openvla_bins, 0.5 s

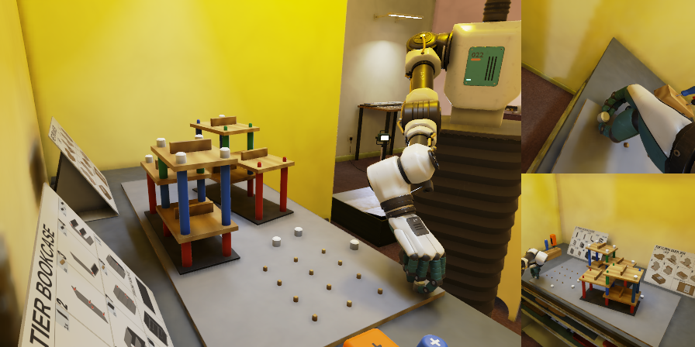R 323 221 714, -1 96 29, 41 27 -87, 21, tips 15 28 124, 24 65 125, 6 63 125, -10 40 66, -21 39 59. Base. Camera 450, 1 -96 -30

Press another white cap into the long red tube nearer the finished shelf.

128 128 128 128 128 128 3 128 134 127 127 125 127 128 124 127 128 128 128 128 128 128 128 128 128
